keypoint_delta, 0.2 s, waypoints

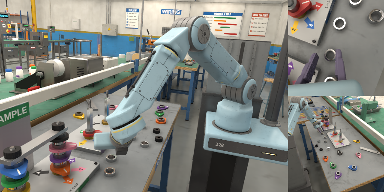R -61 362 632, -15 76 63, 97 0 23, 43. Camera 404, 2 27 96, 100 -6 0

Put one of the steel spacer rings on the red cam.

R499503500500501500500501500
